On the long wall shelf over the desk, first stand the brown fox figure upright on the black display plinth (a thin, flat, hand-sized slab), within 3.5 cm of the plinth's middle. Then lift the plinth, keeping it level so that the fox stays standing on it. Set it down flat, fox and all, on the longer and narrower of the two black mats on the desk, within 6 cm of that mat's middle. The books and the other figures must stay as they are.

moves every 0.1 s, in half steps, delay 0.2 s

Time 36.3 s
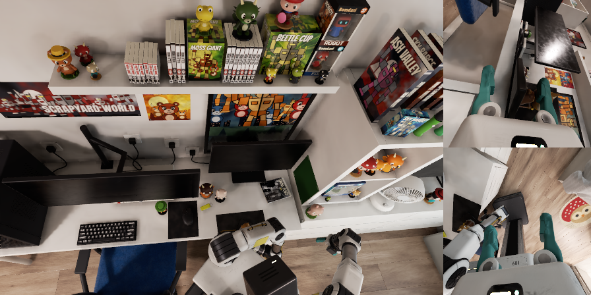C560 R647796295500600500577500437072e603705242 L561867314407500538501400500072e586794313

L497492470501500498500
L497486454500500496500
L497480450499500493500
L497470463496500485500
L500462482490500478500e511428519
L499458497489498473500
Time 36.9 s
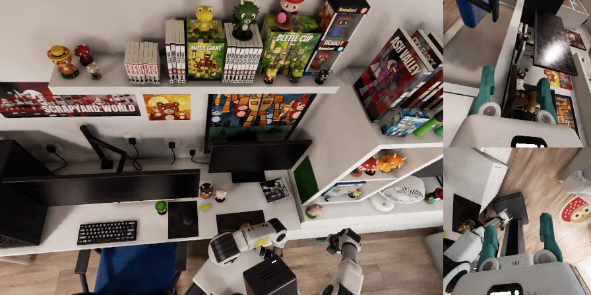C560 R647796295500600500577500437072e603705242 L560864305408503538497400501072e588790312

L500460500489498473500
L498468508490498478500
L496480518493500486500
L495490529
L495496535
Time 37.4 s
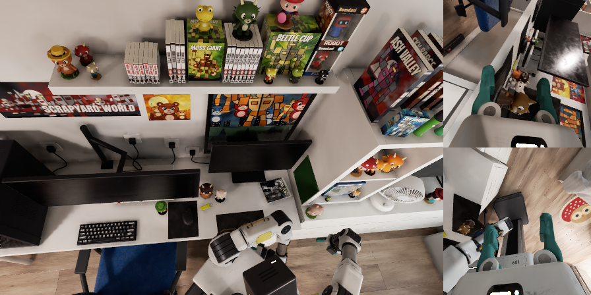C560 R647796295500600500577500437072e603706242 L560856305410524537477403509072e587773319

L495498539
L493500539
L493500534501500498500
L494498528
L496498518
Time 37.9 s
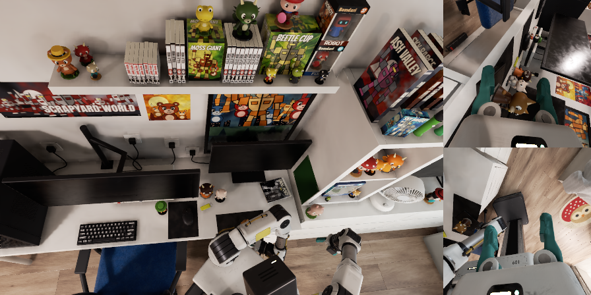C560 R647796295500600500577500437072e603706242 L559855313411526537476403510072e585771323

hold
hold
hold
L500494487
L502488472
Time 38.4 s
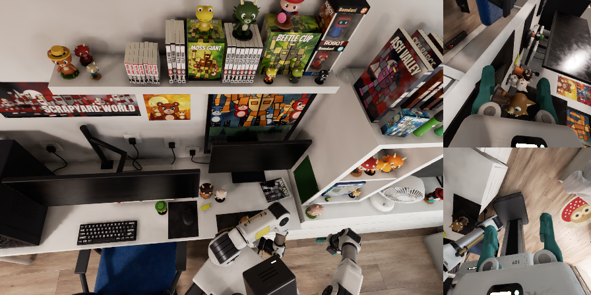C560 R647796295500600500577500437072e603706242 L559855316411526537476404510072e584770324

L505476456
L507464448499500502500
L507446443
L506436441
L505432443
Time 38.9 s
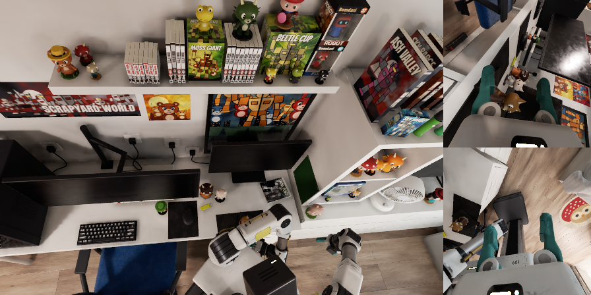C560 R647796295500600500577500437072e603706242 L560849307411526537476403510072e586766321

L504440449
L503452461
L501468474
L500482487
hold
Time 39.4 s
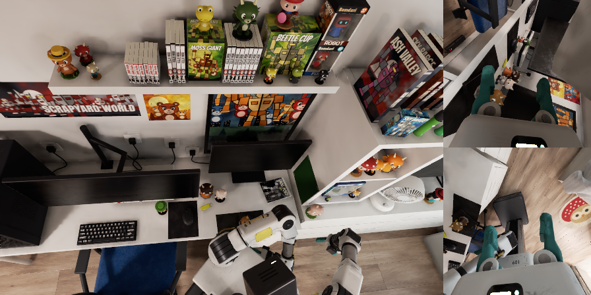C560 R647796295500600500577500437072e603706242 L562836296411526537476404510072e586758318

hold
hold
hold
hold
hold
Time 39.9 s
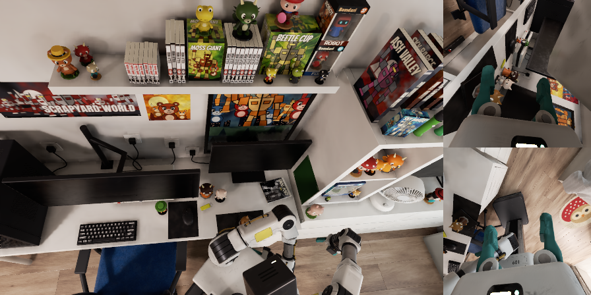C560 R647796295500600500577500437072e603706242 L562835296411526537476403510072e586758318

hold
hold
hold
hold
hold
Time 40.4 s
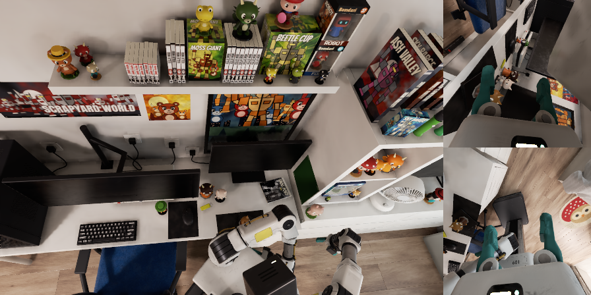C560 R647796295500600500577500437072e603706242 L562835296411526537476403510072e586758318

done
